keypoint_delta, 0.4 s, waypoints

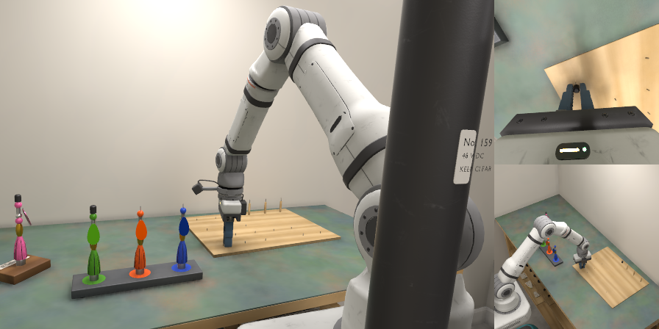R -34 352 902, 0 100 0, -18 0 98, 13. Base. Camera 376, 1 15 99, 100 -6 0

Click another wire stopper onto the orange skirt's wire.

R499495498499499513503499489 B500500500
